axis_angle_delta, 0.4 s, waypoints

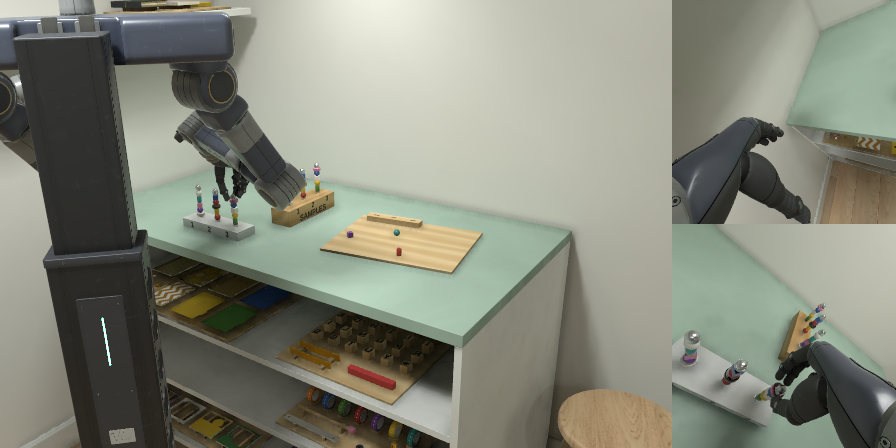R 475 -245 122, 0 0 -100, 66 -75 0, 21, tips 15 29 125, 24 65 125, 6 65 126, -10 39 64, -22 39 58. L 496 183 245, 0 0 -100, -100 0 0, 96, tips 15 12 123, 21 -106 124, 4 -106 125, -13 -107 122, -28 -104 102. Base. Camera -1255 -245 683, 92 -15 -36, -17 -98 -2

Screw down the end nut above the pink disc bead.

right position: -0.2 -0.2 0.0; rotation: 0.00 0.00 1.00 43.1; gripper: 2.3; thumb: 0.0 -0.1 0.0; index: 0.0 0.1 0.0; middle: 0.0 0.1 0.0; ring: 0.0 0.0 0.1; little: 0.0 0.0 0.2
left position: -0.1 -0.1 0.0; rotation: -0.07 -0.97 -0.22 0.1
base: -0.1 -0.1 0.0
